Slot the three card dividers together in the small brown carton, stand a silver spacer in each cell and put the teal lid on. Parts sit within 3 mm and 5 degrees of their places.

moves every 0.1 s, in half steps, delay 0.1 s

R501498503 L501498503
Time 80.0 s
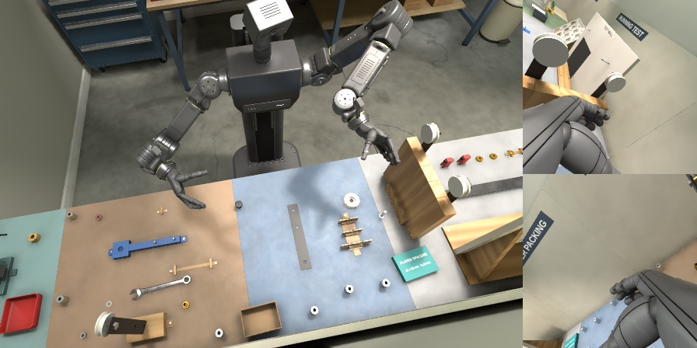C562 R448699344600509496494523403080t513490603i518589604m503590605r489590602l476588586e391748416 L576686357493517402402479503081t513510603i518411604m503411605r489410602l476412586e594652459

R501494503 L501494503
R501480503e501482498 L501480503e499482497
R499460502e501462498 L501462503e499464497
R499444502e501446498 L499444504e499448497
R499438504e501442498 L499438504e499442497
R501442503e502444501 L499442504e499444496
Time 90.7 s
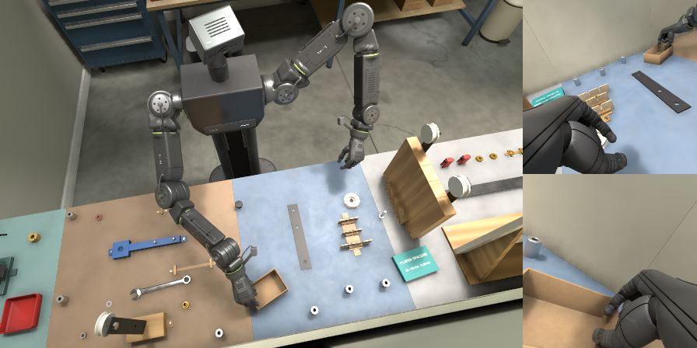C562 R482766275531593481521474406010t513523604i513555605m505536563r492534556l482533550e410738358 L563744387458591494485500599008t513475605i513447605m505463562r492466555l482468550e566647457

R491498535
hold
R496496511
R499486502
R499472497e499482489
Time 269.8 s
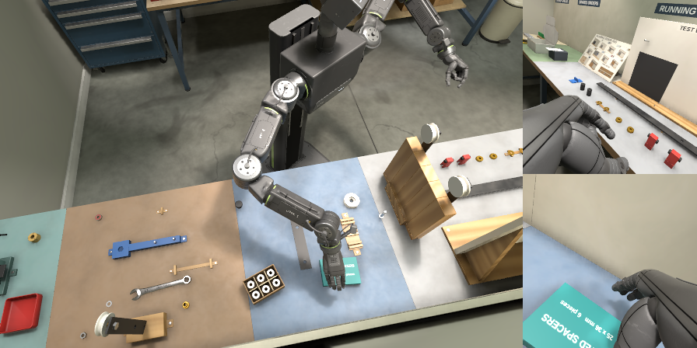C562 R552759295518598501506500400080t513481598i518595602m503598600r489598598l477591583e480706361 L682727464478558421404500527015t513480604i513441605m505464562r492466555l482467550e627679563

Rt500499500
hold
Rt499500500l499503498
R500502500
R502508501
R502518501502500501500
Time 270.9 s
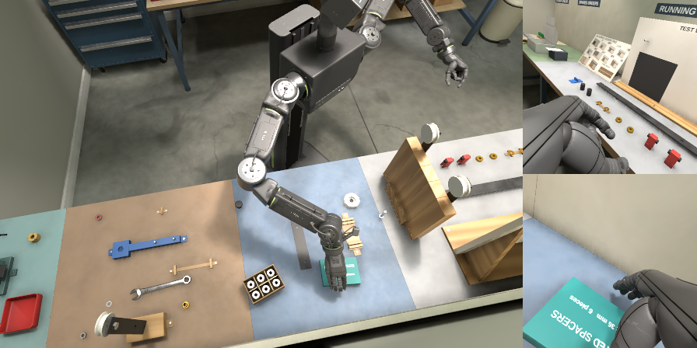C562 R554765295517599501505500400080t512481598i517597601m503599600r489599597l476596580e483708360 L681727464478558421404500527015t513480604i513441605m505464562r492466555l482467550e627679563

R504528501
R501520503
R499514502
R499506502
hold
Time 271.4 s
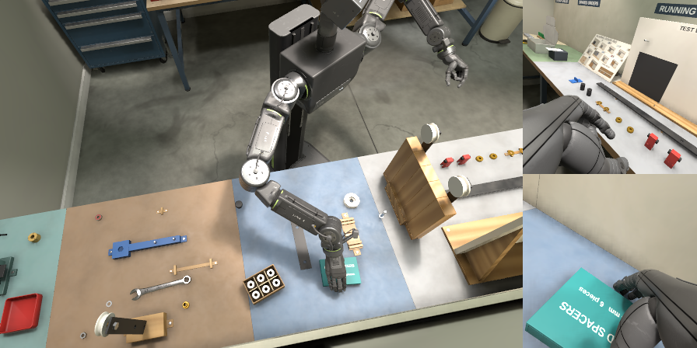C562 R555771295517599501505500400080t512481598i517597601m503599600r489599597l476596580e484709359 L681727464478558421404500527015t513480604i513441605m505464562r492466555l482467550e628679563

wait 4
R499498502
hold
hold
Rt500504502i500489504m500496502r500496502l500497503
Rt500505503i500488505m500494503r500495503l500496503
hold
Rt501499500i500501500m500495503r500496503l500496503
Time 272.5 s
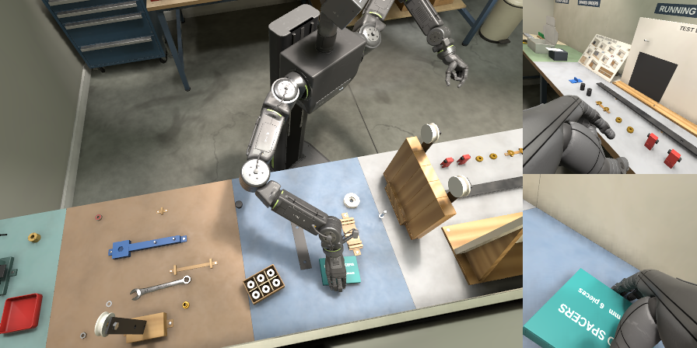C562 R555772295517598501505500400080t512483600i517588605m503596602r489596599l476594582e485710359 L681727464478558421404500527015t513480604i513441605m505464562r492466555l482467550e628679563

Rt501498499m500496503r500495502l500496503
Rm500496502r500495502l500496503
Rm500495501r500494501l500495503
Rm500494500r500495500l500496502
Rr500495500
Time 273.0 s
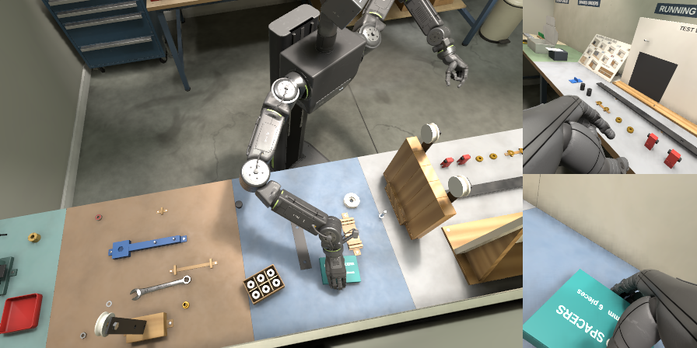C562 R555772295517598501505500400080t513481599i517588605m503589605r489589602l476588586e485710359 L681727464478558421404500527015t513480604i513441605m505464562r492466555l482467550e628679563

Rm500495500r500495500
Rm500495500r500494500l500501500
Rm500495500r500495500
Rm500495500r500495500
Rm500495500r500499500l501499501
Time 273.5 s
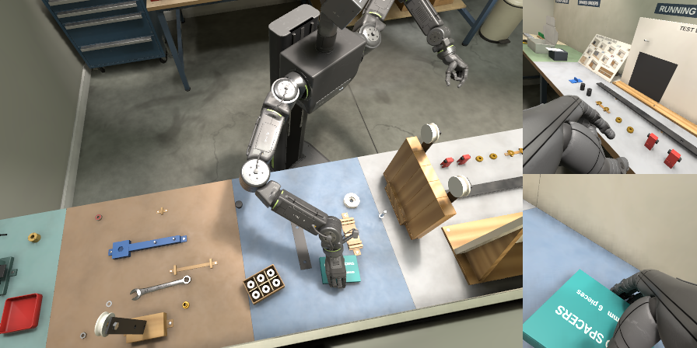C562 R555772295517598501505500400080t513480599i517588605m503581605r489581602l476586587e484710359 L681727464478558421404500527015t513480604i513441605m505464562r492466555l482467550e628679563

Rt499506502i500498501m500499500r500499500l501495503
Rt499511504i500495502l501494503
Rt499515505i500493502m500498500r500498500
Rt499511503m500495500r500496501l500498501
Rt498509502m500494500
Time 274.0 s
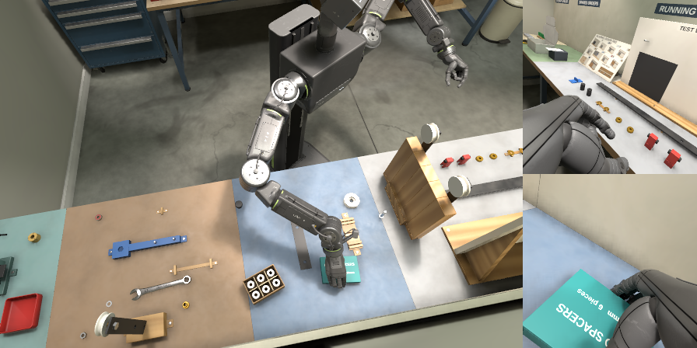C562 R555771295517598501505500400080t514485601i517585605m503582605r489581602l477581589e484710359 L681727464478558421404500527015t513480604i513441605m505464562r492466555l482467550e628679563

hold
Rr501496500
Rt496507501r501497500
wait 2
R500494500
R500486500
R497466501
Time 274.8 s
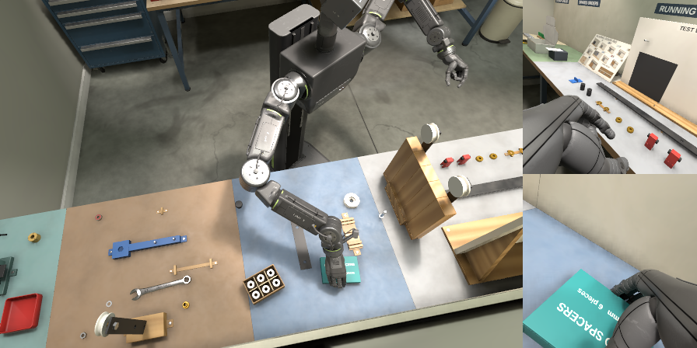C562 R555771295517598501505500400080t514486601i517585605m503581605r489581602l477581589e484710359 L681727464478558421404500527015t513480604i513441605m505464562r492466555l482467550e628679563

R494444500
R480424498500496500500t496506501m501494500r501496501
R461416492500492500500
R430426484500486500500
R401442475501482498500
